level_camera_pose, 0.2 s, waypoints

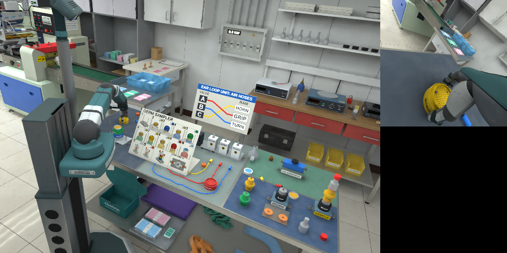R -437 913 1761, 0 100 0, 0 0 100, 63, tips 15 5 125, 24 83 125, 6 83 125. Base. Camera 1786, 4 47 88, 100 -9 0
R391728690500600500500500600063t500500500i500500500m500500500 B500500500

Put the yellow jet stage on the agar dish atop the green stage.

R392716674501600500500500600048t500520499i499488499m500490499
